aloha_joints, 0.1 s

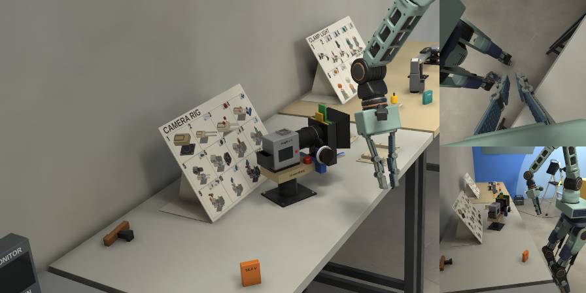R joints -31 19 -35 130 30 56 17, 311 66 136, -27 26 -93, 69 72 0, 18. Torso joints 417. Base. Camera -193 1510 870, 53 -76 -38, -84 -54 -10
[-0.533, 0.337, -0.608, 2.267, 0.523, 0.976, 0.303, 0.13, 0.417, 0.000, 0.000, 0.000]

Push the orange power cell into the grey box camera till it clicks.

[-0.534, 0.338, -0.607, 2.267, 0.522, 0.975, 0.306, 0.13, 0.417, 0.007, 0.011, 0.000]
